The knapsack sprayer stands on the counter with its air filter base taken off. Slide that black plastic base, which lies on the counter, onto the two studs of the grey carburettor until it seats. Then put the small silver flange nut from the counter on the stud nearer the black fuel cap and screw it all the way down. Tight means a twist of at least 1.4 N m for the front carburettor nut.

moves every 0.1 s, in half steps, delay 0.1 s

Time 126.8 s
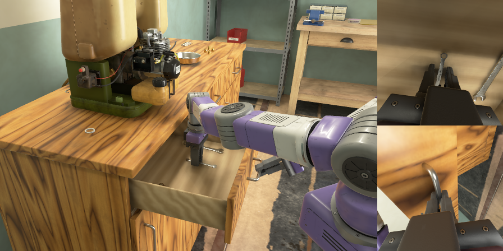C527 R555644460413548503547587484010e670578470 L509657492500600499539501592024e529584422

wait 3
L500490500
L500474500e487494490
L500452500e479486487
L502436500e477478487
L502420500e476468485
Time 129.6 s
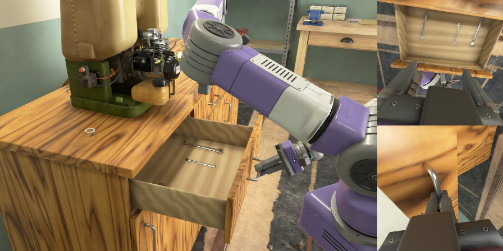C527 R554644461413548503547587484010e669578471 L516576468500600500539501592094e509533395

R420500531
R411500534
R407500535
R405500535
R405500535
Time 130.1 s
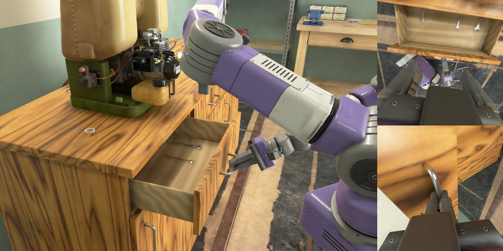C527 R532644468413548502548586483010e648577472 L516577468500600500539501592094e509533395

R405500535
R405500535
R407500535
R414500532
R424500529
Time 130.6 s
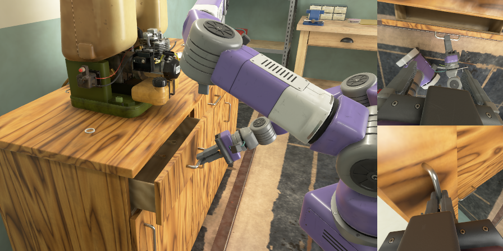C527 R506644477413549502548586483010e623579465 L516577468500600500539501592094e509533395

R437500525
R451500518
R464500514
R474500511
R481500508
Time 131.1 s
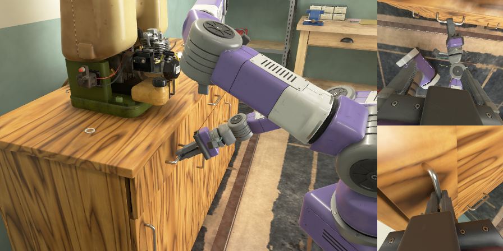C527 R491644483413548502548586483010e604585451 L516577468500600499539501592094e509533395

hold
R494500503
hold
L498502500
R494500503500502500535
hold
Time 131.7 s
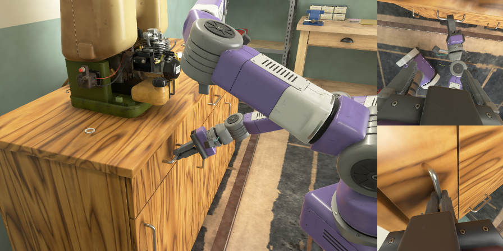C527 R489644484413549502548586483010e600587447 L516577467500600500539501592094e509533395

hold
hold
hold
hold
R502498500
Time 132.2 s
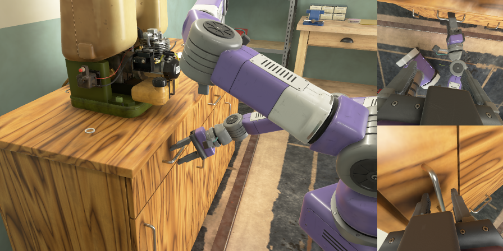C527 R489644484413549503548586483045e599587445 L516577468500600499539501592094e509533395

R510494499
R522488499
R539484497
R551482492500500500540
R562482485500500500540
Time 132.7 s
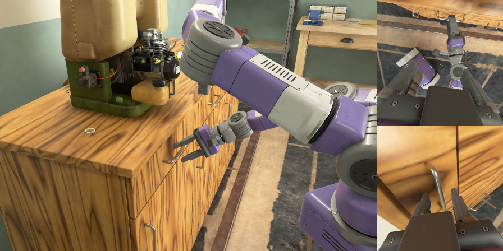C527 R493641484413549503547586483045e607582455 L516577468500600500539501592094e509533395

R569482478500500500540
R570486472500498500540
R566490472500498500540
R555492474500498500538
R543494479
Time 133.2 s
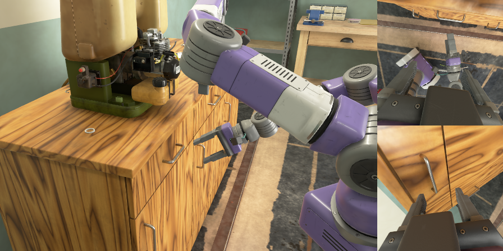C527 R513637477413548504547587483077e631572469 L516577468500600499539501592094e509533395

R524498489
hold
R500500500
hold
hold
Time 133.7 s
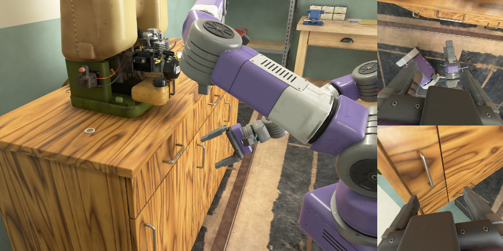C527 R517636475413548503547587484094e634571470 L516577468500600499539501592094e509533395

hold
hold
hold
hold
hold
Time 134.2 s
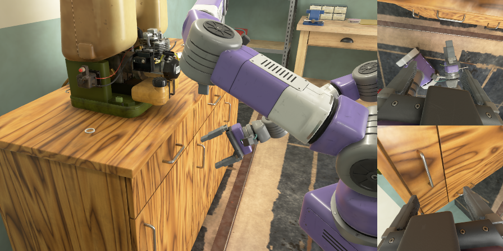C527 R517636475413548503547587484094e634571470 L516577468500600499539501592094e509533395

done
